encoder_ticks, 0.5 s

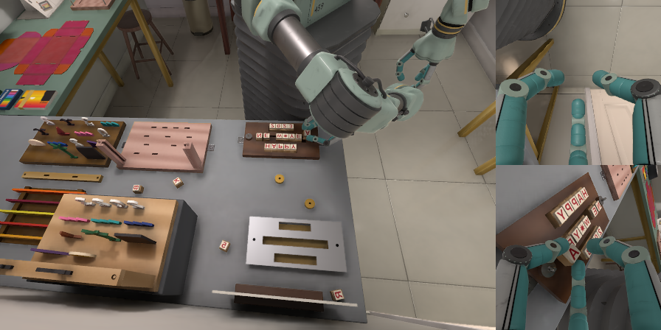R joints 86 20 -120 105 -116 136 49, 283 -219 64, -60 -61 -51, -80 42 43, 25, tips 0 -21 146, 17 10 146, -18 10 147. L joints 92 34 -97 127 -124 101 137, 380 121 109, 0 0 -100, 25 97 0, 39, tips 0 27 147, 24 -13 147, -23 -14 147. Torso joints 345. Base. Camera 524 -612 640, -41 27 -87, 64 77 -7
3024,2271,681,3243,732,3592,2602,25,0,-21,146,17,10,146,-18,10,147,3096,2438,940,3497,635,3200,3610,39,0,27,147,24,-13,147,-23,-14,147,345,0,0,2048

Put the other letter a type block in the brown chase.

3007,2278,677,3248,721,3578,2617,6,0,-18,146,14,8,145,-14,8,145,3096,2438,940,3497,635,3200,3610,38,0,27,147,24,-13,147,-23,-14,147,345,0,0,2048
